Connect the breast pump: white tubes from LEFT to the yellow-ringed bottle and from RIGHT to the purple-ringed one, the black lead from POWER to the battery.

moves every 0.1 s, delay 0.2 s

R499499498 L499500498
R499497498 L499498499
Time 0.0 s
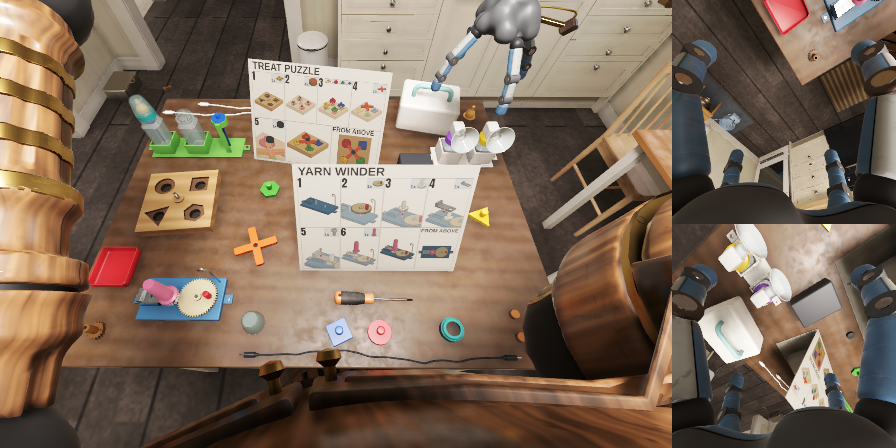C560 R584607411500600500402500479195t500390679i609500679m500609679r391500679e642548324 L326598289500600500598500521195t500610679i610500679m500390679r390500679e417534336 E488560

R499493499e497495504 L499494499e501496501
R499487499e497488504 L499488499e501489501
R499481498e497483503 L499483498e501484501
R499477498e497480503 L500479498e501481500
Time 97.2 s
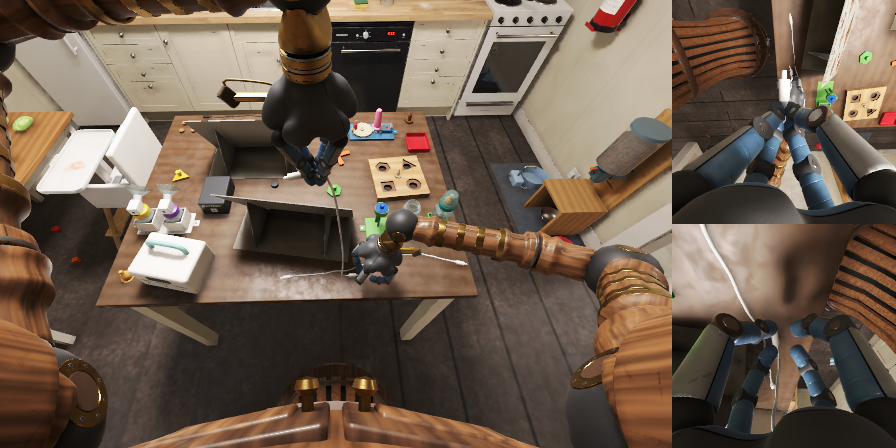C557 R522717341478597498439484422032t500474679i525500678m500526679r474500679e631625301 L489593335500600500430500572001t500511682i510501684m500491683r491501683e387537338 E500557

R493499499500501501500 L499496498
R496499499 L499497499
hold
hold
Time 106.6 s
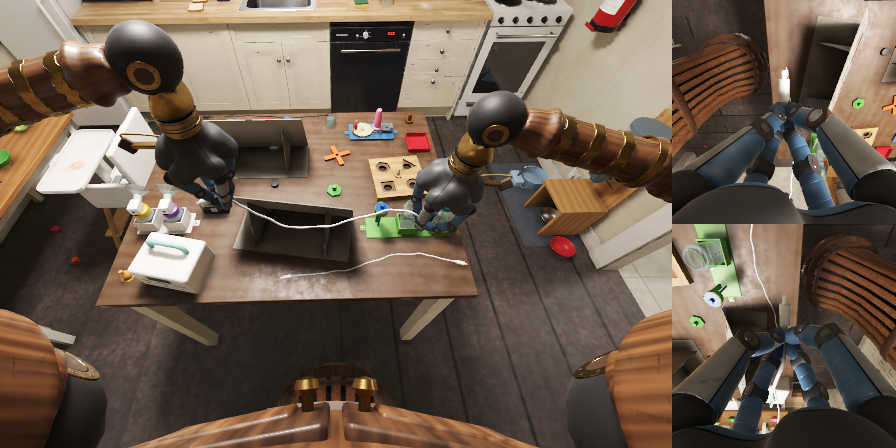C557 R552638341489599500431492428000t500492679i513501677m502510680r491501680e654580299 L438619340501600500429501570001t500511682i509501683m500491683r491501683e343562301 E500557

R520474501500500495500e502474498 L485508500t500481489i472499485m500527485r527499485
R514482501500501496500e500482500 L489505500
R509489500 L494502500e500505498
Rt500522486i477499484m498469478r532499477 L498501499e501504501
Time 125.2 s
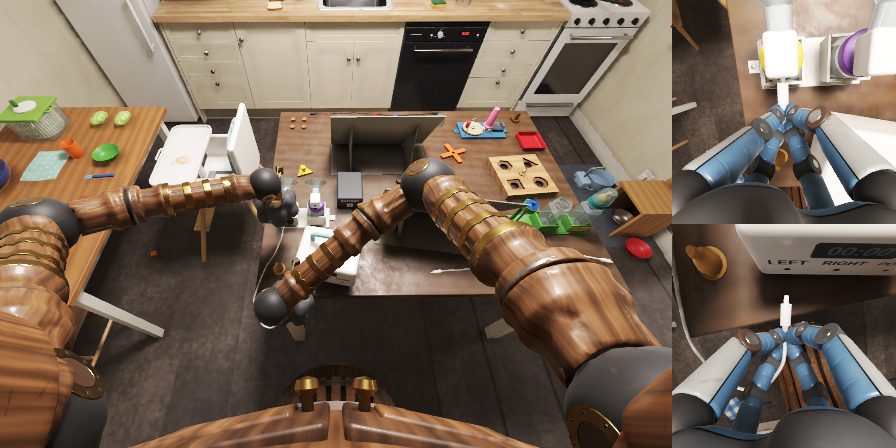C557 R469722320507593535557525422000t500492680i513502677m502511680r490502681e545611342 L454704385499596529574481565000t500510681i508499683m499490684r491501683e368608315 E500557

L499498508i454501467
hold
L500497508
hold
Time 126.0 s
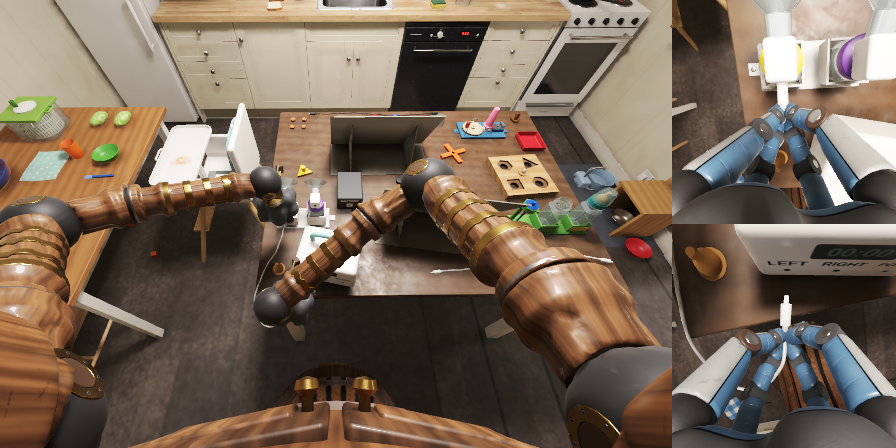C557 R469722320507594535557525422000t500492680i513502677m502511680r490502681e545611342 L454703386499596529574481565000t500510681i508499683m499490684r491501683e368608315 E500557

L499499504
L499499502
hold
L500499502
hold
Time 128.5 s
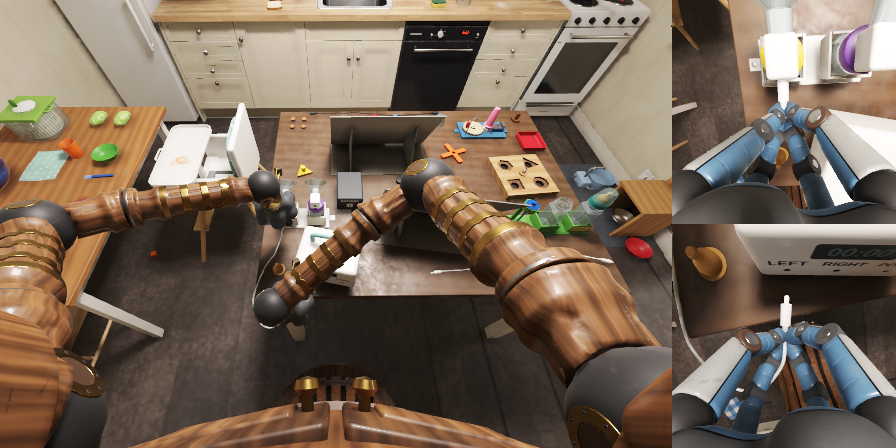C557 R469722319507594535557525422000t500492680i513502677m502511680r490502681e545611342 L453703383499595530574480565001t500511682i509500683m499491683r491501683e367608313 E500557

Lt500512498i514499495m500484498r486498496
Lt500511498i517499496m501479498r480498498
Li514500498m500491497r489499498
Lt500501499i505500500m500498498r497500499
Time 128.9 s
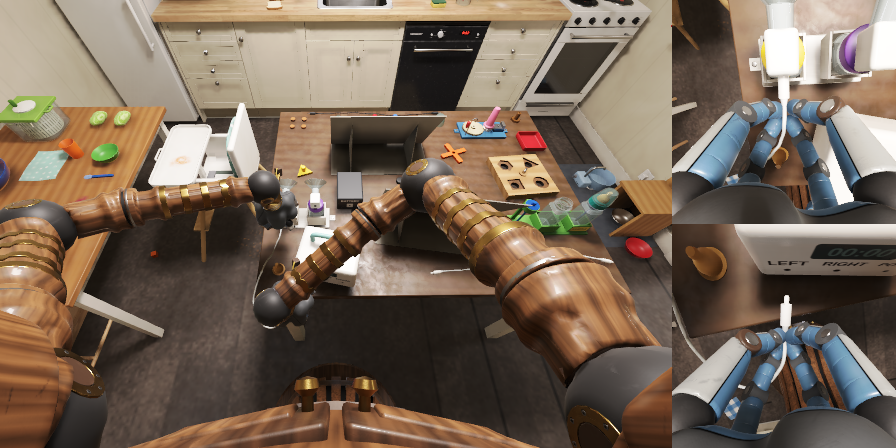C557 R469722319507594535557525422000t500492680i513502677m502511680r490502681e545611342 L454703383499595530574480565019t500521680i515500678m500482681r484500679e367608313 E500557

Lt500499500i500500501m500503499
Lr501500500
hold
L501499498
L502498497
L502497496
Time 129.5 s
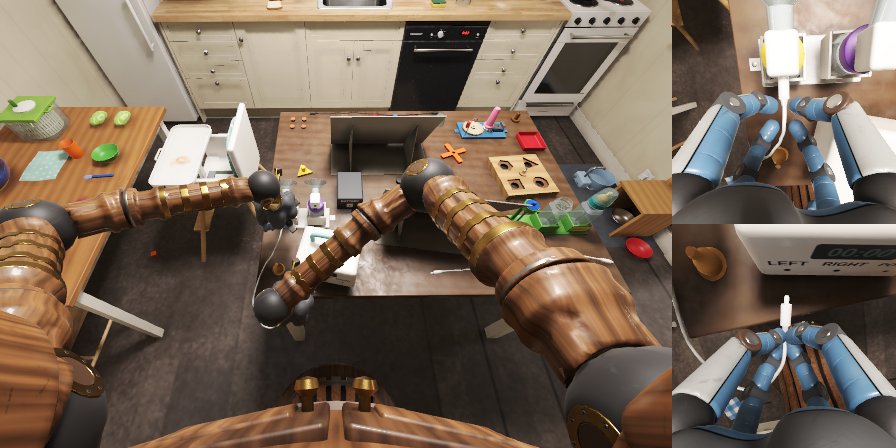C557 R469722319507594535557525422000t500492680i513502677m502511680r490502681e545611342 L454703383499595530574480565026t500523679i524500679m500477679r477500678e367608313 E500557

L501495495
L501491493
L501486492
L502486493499501500500
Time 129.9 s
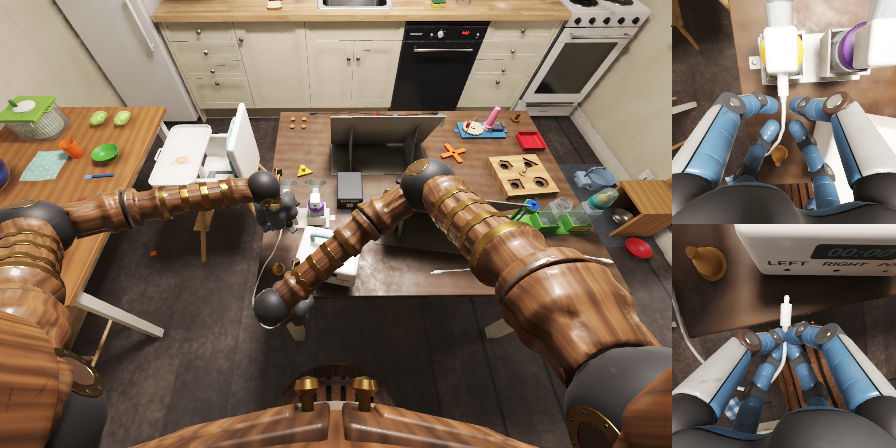C557 R469722319507594535557525422000t500492680i513502677m502511680r490502681e545611342 L454702382499595530574480565026t500523679i523500678m500477679r477500678e366608313 E500557

L505490494498501498500
L509492495496501495500
L515491495494501492500
L524489496492501489500
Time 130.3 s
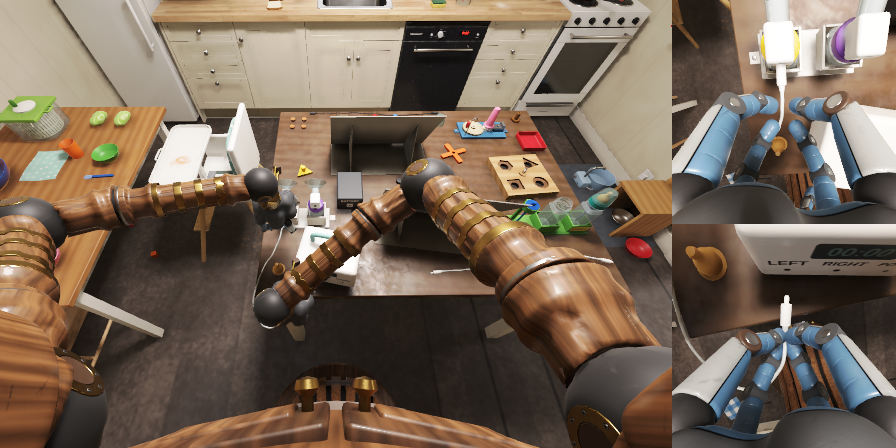C557 R469722319507594535557525422000t500492680i513502677m502511680r490502681e545611342 L454697379501596529574480564026t500523679i523500678m500477679r477500678e364606312 E500557

L533488498490502487500
L538493499490502487500
L537500500492502488500
L531506499494502490500
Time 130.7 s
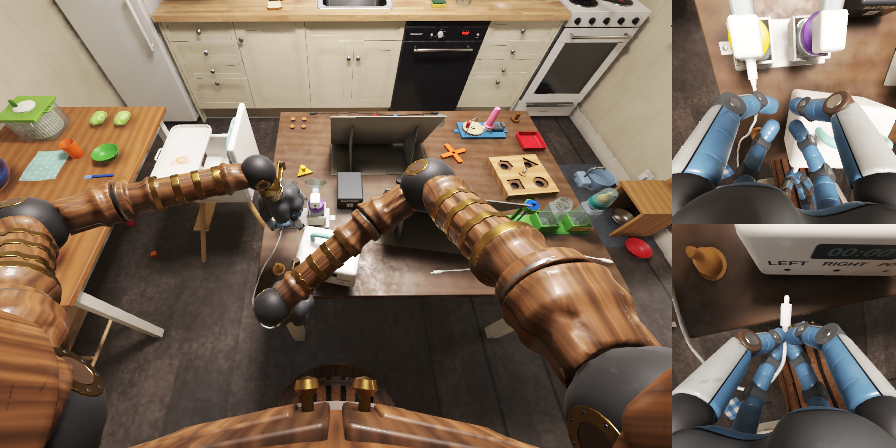C557 R469722319507594535557525422000t500492680i513502677m502511680r490502681e545611342 L465693378516597517572476565026t500523679i523500678m500477679r477500678e366606313 E500557

L522510498496501494500
Rt500514492 L512511497498500497500
L505509497
L502505498
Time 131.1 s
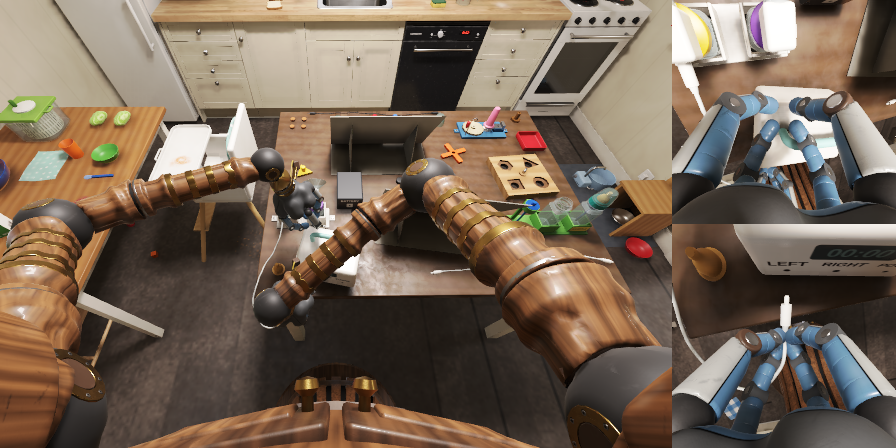C557 R469722319507594535557525422000t500492680i513502677m502511680r490502681e545611341 L478695377530595507570473566026t500523679i523500678m500477679r477500678e372612316 E500557

hold
hold
hold
hold
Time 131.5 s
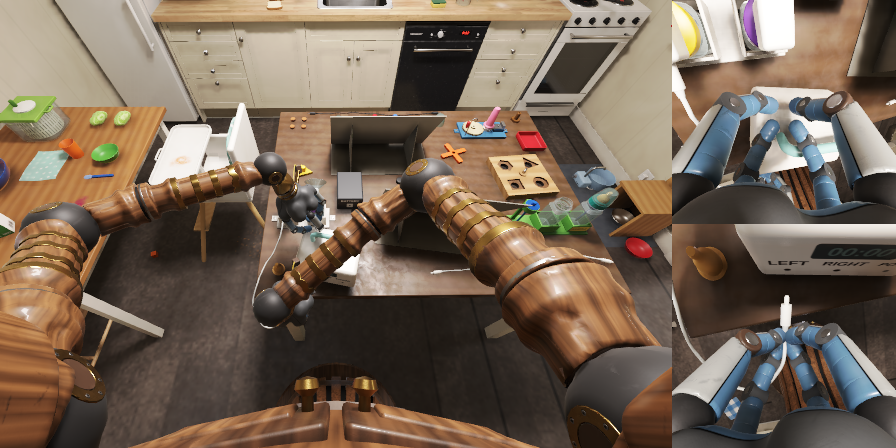C557 R469722319507594535557525422000t500492680i513502677m502511680r490502681e545611342 L480698377531595506570473566026t500523679i523500678m500477679r477500678e373613315 E500557

hold
L501502499
L501505499
L501506499
L501505499
L501505499
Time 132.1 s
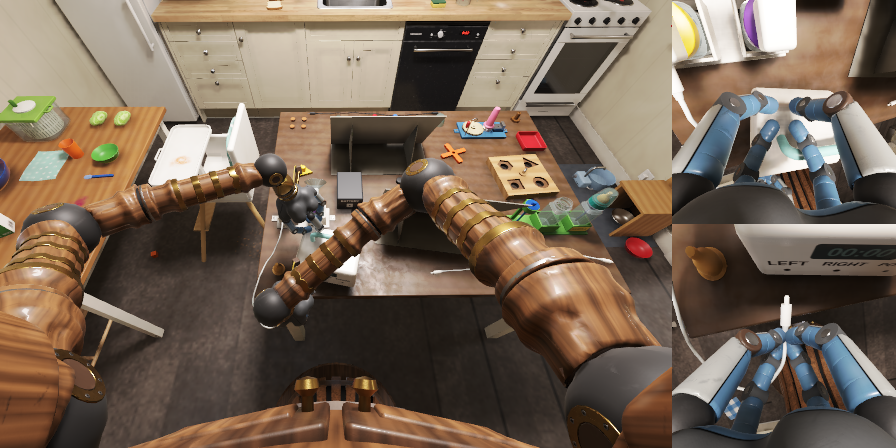C557 R469722319507594535557525422000t500492680i513502677m502511680r490502681e545611342 L480700377531595506570473566025t500523679i523500678m500478679r477500678e373614315 E500557

L502505499m501498501
Lm502496502
Lm503495503
Lm503495504r500499501
Lm503494504
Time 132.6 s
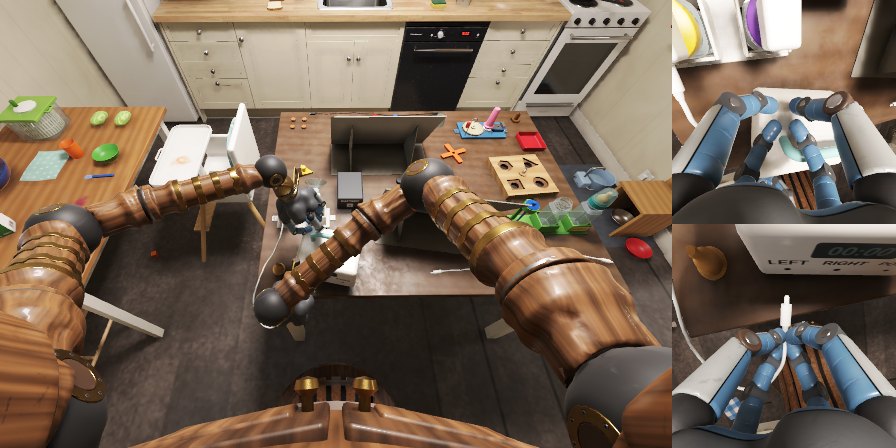C557 R469722320507593535557525422000t500492680i513502677m502511680r490502681e545611342 L479701378531595506570473567023t500523679i523500678m498480676r477501678e373614316 E500557

hold
R502500502498500501500 L503505499m504493505
R503501504495499501500 L503506499m504492505
R504502507492498501500 L503507500
R505502510490498502500 Lm504490506
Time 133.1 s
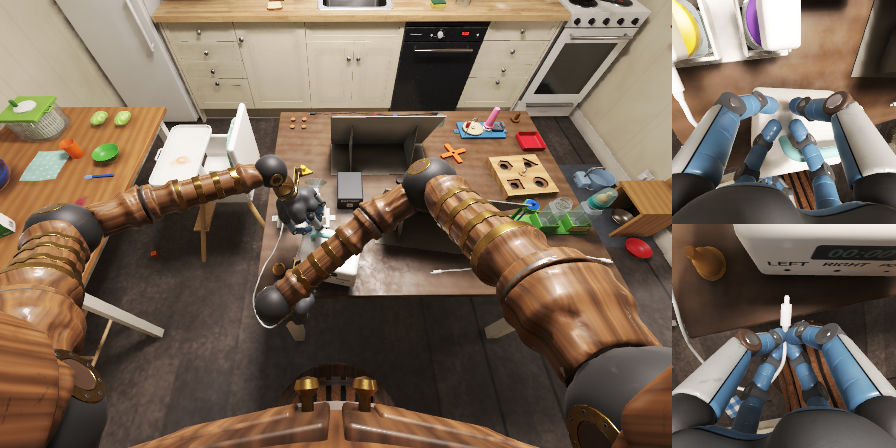C557 R470722320507594533557523421000t500492680i513502677m502511680r490502681e546611343 L479701378531595506570473567022t500523679i523500678m499481677r478501679e374614316 E500557

R504502509491499502500t500515491i486498492m498477486r523498485 Lm505489506
R503501506494499502500t500517489i483498489m498474483r527498482 Lm505488507r499498500
R502500502497499501500t500514492i488498493m498479487r522498486
Lm506487507
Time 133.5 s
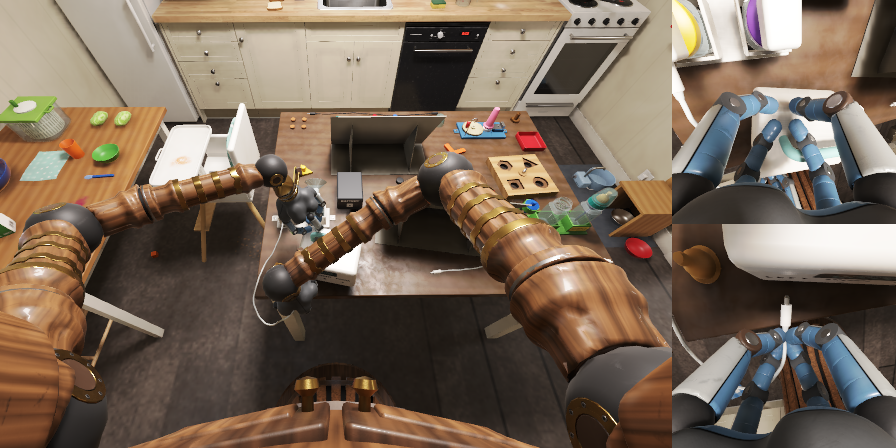C557 R471723324504598521559514420000t500492680i513502676m502511680r491502681e553609344 L479701378530595506570474567022t500523679i523500678m499481677r478500679e373614316 E500557

Lm506486507
L503506500
Lm507485508
R501500502 Lm507484508
R502501504 Lm507484508
R502500504 Lm507483508
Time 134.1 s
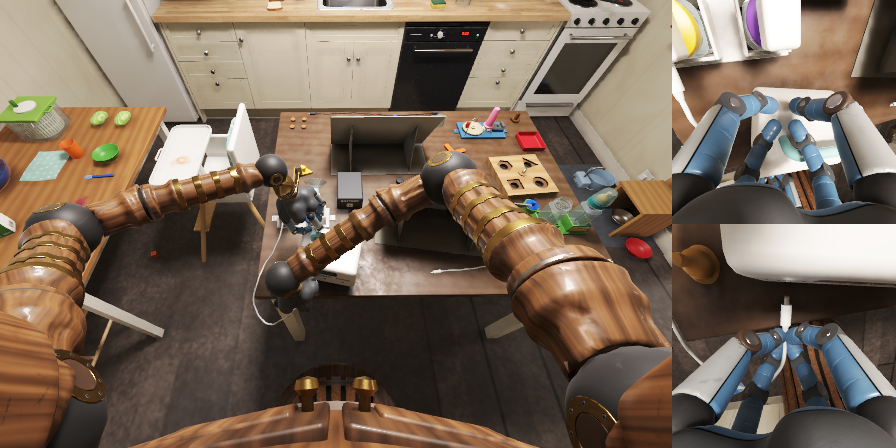C557 R471723324504598519559513420000t500492680i513502676m502511680r490502681e555608345 L479701378530595506570474567023t500523679i523500678m499480677r478499679e374614316 E500557

R502499504 Lr499500500
R502499505 L502507499m507482508
R502500505 L502506499
R502500504 Lm507481507r499500500
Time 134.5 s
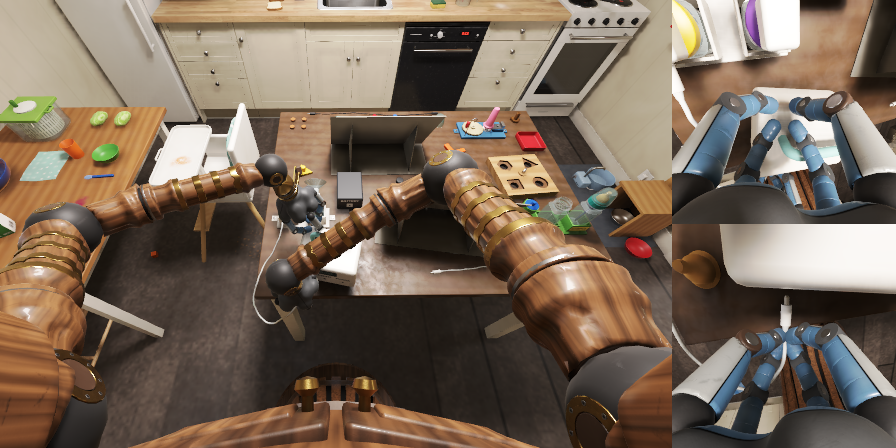C557 R471724326504598519559513421000t500492680i513502676m502511680r490502681e556608345 L479700378530595506570474567023t500523679i523500678m499480678r477499679e373614316 E500557

R502499504 L502506500501500499500m507481507
R502499504 Lm507480507r500501500
R502499505t500515491i486498492m498477486r523498485
R501500500500500500500t500517489i483497489m498474483r527498482
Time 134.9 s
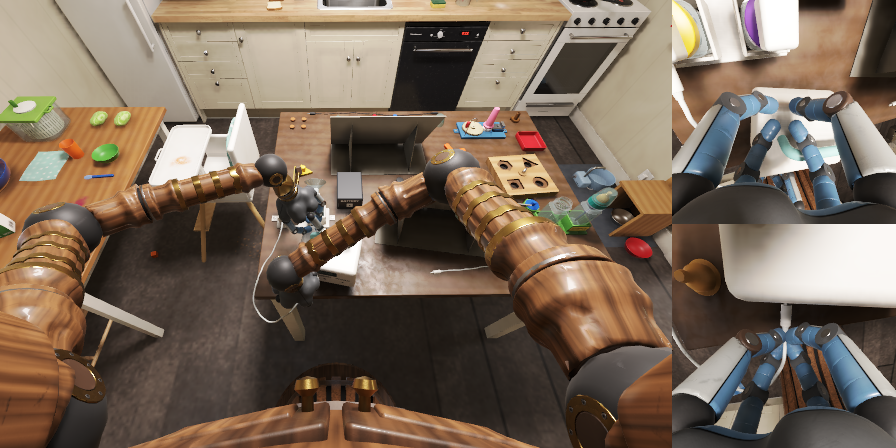C557 R471724328504598519559513420000t500492680i513502676m502511680r490502681e556607345 L479700378531595506570473567024t500523679i523500678m500479678r477499679e373614316 E500557

Rt500519488i480497487m498470480r530498479 Lm507480507
Lm507480508
R501499500 Lm507480508
Lm507480508
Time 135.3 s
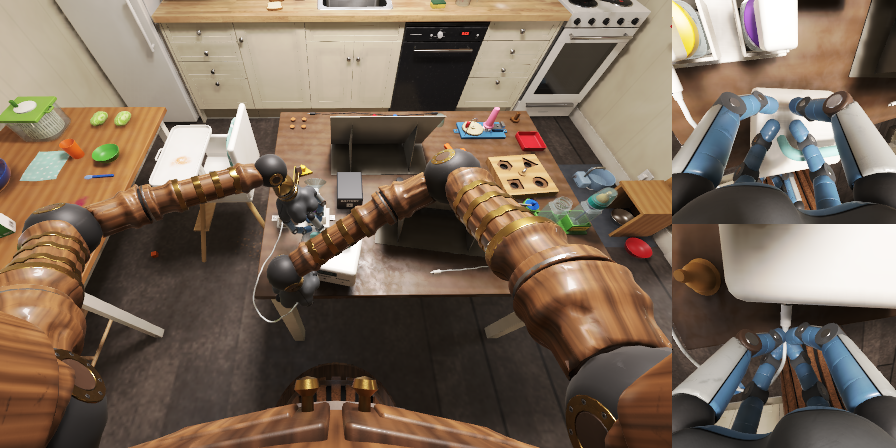C557 R472724328504598519559513421000t500492679i512502676m502511680r491502681e556607345 L479700378531595506570473567025t500523679i523500678m500478678r477500679e373614316 E500557

L501507499m507479508
Rt500520487i479498486m498470479r531498478
R501500499t500523484i475498483m498466475r535498474
R500500498t500525483i472498480m498463472r538498471
R500499498t500526481i471498478m498461470r539498469
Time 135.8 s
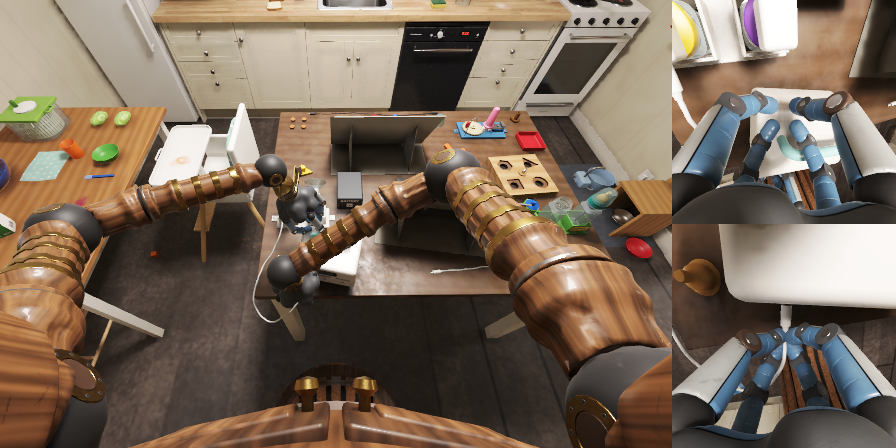C557 R471724328504598519559513421000t500492679i512502676m502511680r491502681e556607345 L479700378531595506569473567025t500523679i523500678m500478678r477500679e373614316 E500557

R501498498 Lm507478508
R501498500t500521486i478498485m498469478r532498477
R501498503t500515491i486498492m498477486r524498485
R502499504t500513493i489498494m498480488r521498487
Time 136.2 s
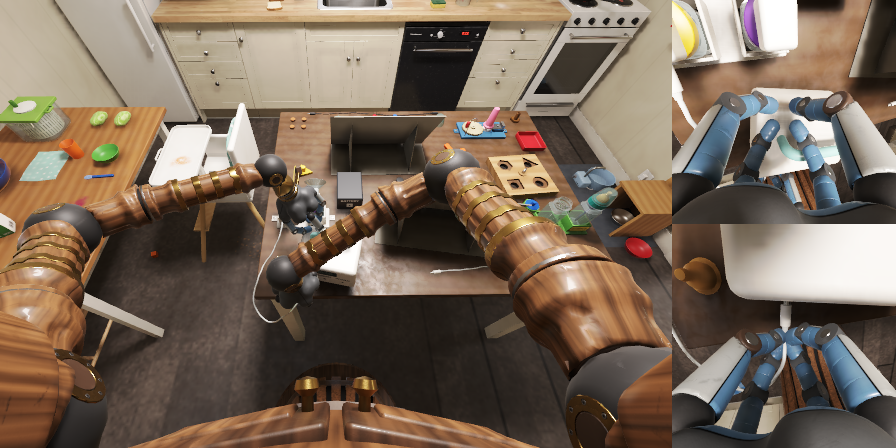C557 R471724327504598519559513420000t500492679i512502676m502510680r491502680e556607345 L479700378531595506569473567025t500523679i523500678m500478678r477500679e373614316 E500557

R502500504t500513492
R502500504t500516491i485498491m498476485r525498484 Lm507477508
Rt500519488i481498488m498472481r529498480 Lm507477509
Rt500521486i478498485m498469478r532498477
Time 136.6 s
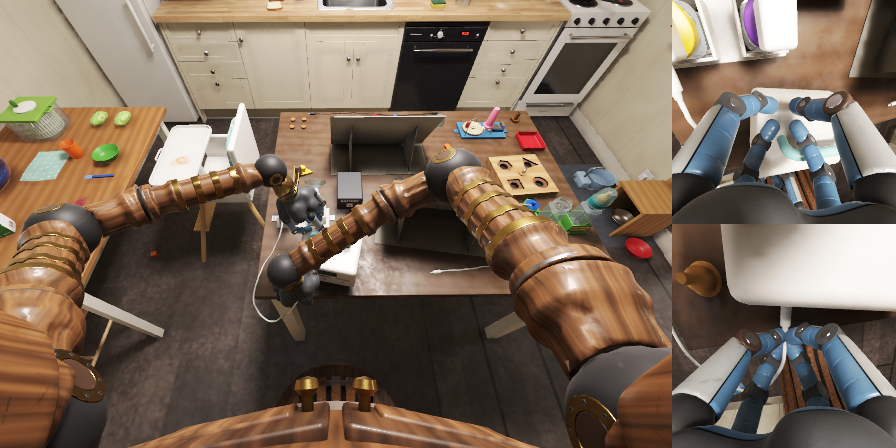C557 R472723328504598518559513421000t500492680i512502676m502511680r490502681e557607345 L479700378531595506569473567025t500523679i523500678m500478678r477500679e373614316 E500557

Rt500523484i475498482m498466475r535498474
Rt500526482i471498479m498462471r539498470 Lm507476508
R501499504m498461470r540498469
R502499506
R503499508
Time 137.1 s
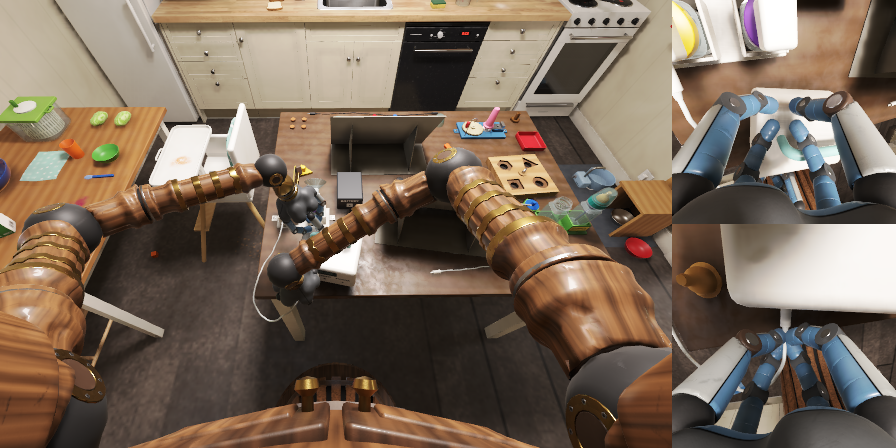C557 R472723329504598518559513420000t500492679i512502676m502510680r491502681e557607345 L479700378531595506569473567025t500523679i523500678m500478679r477500679e373614316 E500557

R503499508 Lm507475508
R503499509t500526482 Lm507475509
R503499509
R502499508
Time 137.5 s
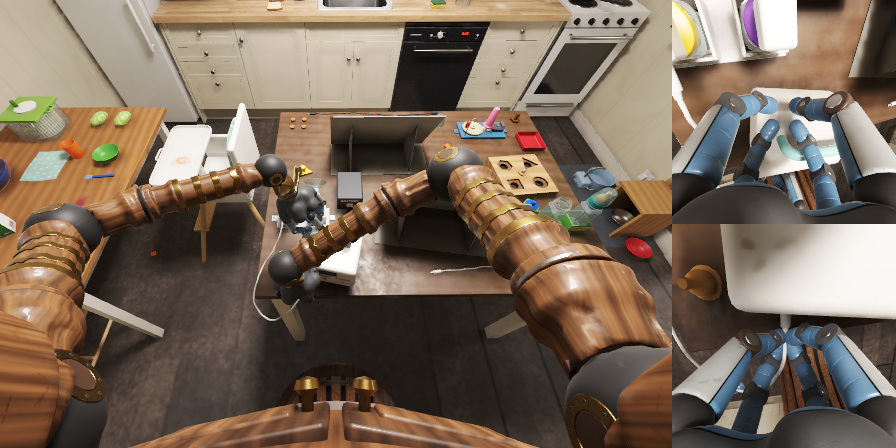C557 R472723330503598518559512421000t500493679i512503676m502511680r491502681e558606346 L480700378531595506569473567025t500523679i523500678m500478678r477500679e373614316 E500557

R503499508 Lm506474509
R503499509
hold
R504499510
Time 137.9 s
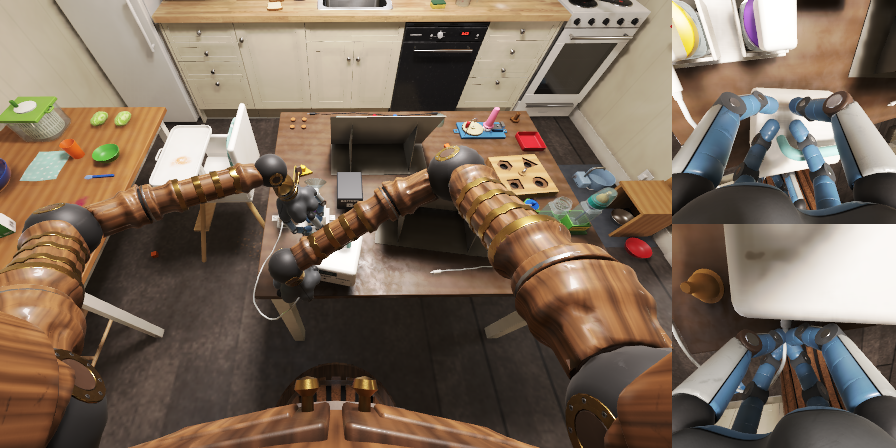C557 R472723331503598518560512421000t500493679i512503676m502511680r491502681e558606346 L480700378531595506569473567025t500523679i523500678m500478679r477500679e373614316 E500557

hold
hold
R504499508 Lm506473509
R503499507
R503500506
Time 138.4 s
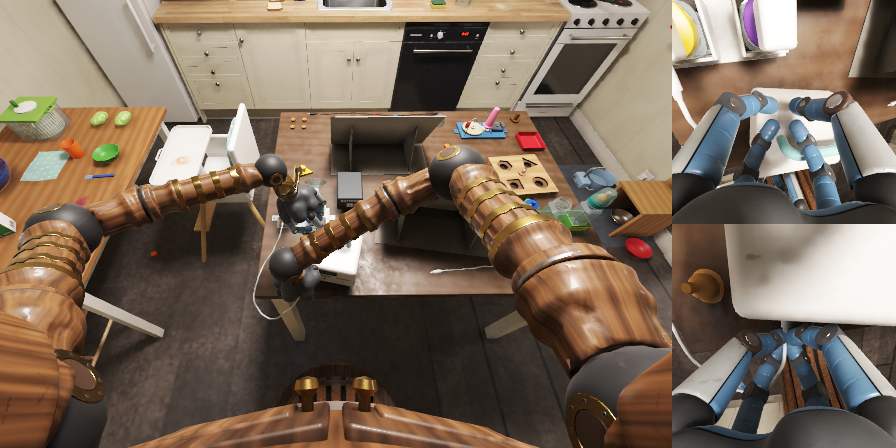C557 R472723331503598517560512421000t500493679i512503676m502511680r491502681e558606346 L480700378531595506569472566025t500523679i523500678m500478679r477500679e373614317 E500557

R503500505
Lm506473509
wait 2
R502499503 Lm506472509
R502499500
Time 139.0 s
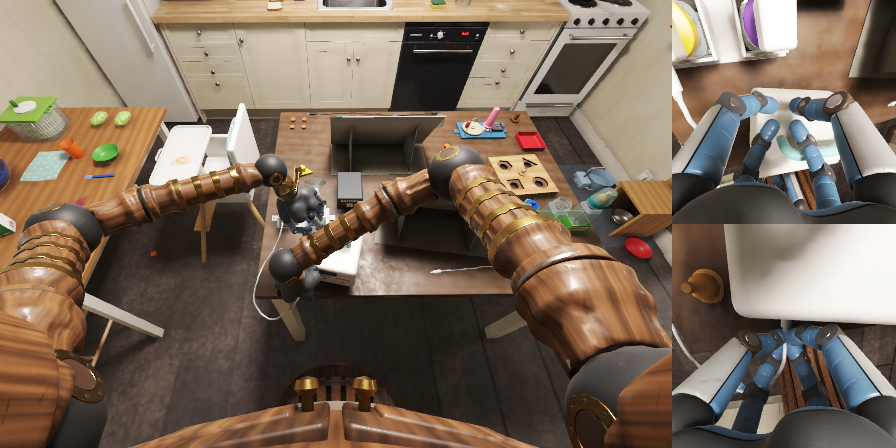C557 R472723331503598518560512421000t500493679i512503676m502511680r491502681e558606346 L480700378531595506569473567025t500523679i523500678m500478679r477500679e373614317 E500557

R502499499
R501500498 L500507499
hold
hold
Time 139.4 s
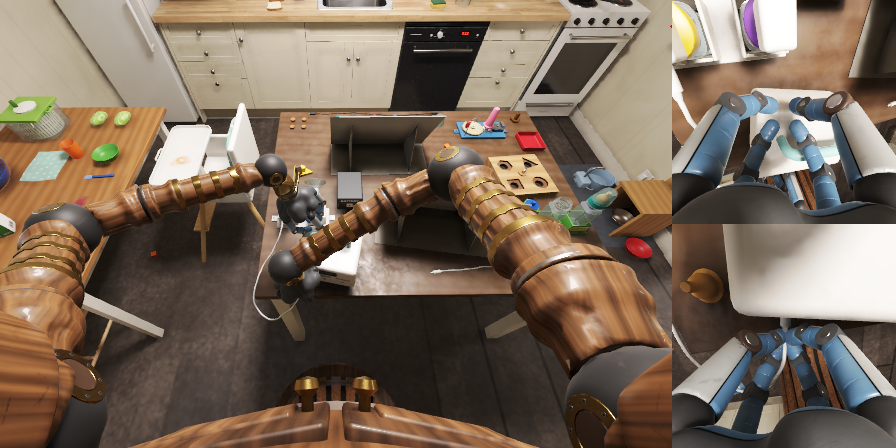C557 R472723330503598518559513420000t500493679i512503676m502510680r491502681e558606346 L480700378531595506569473567026t500523679i523500678m500477679r477500679e373614316 E500557

Rt500523484i475498482m498465474r536498473 Lt500498500i498500500m503489506r503500500
Rt500515489i482498488m498475482r526498481 Lt500496500i496500500m501501502r505500500
Rt500498496i498498497m498496493r504498492 Lt500496500i496500500m501504501r505500500
Rt500486500i509498503m498511499r489498498 Lt500496500i495500500m501504501r505500500
Rt500485501i511498504m499513500r486498499 L504504500t500496500i495500500m502503501r505500500
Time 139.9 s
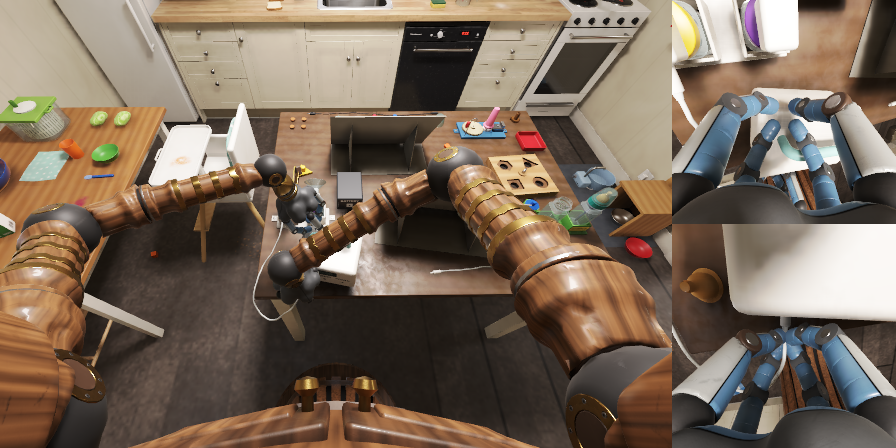C557 R472723330504598519559513420000t500492679i512502676m502510680r491502681e557606345 L479700378531595506570473567021t500521679i522500679m499480678r479500679e373614316 E500557

Rt500487501i511498504m499514501 Lt500496500i495500500m502502501r505500500
Rt500495500i506499502m500506501r494500501 Lt500495500i495500500m502502502r505500500
Rt500501500i501500500m500501501 Lt500498499i496500498m502500500r504500498
Rt500502500 Lt500491495i485500492m501511494r516499491
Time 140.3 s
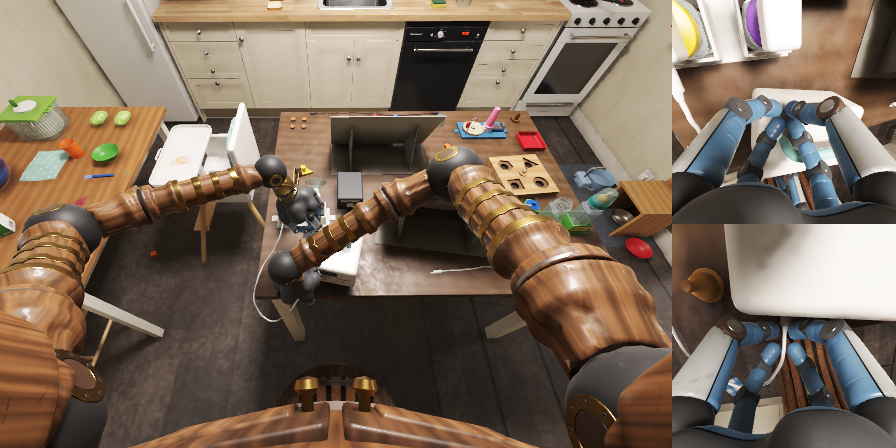C557 R472723330504598519559513420025t500477679i522500679m500522678r479500678e558606345 L479701377531595506570473567008t500515679i516500679m498487677r485500679e373614315 E500557

Rm500499500 Lt500484490i475500484m501521486r526499483
Ri499500500
Lt500493496i486499492m500511494r514499492
Lt500500499i496500497m500501499r504500497
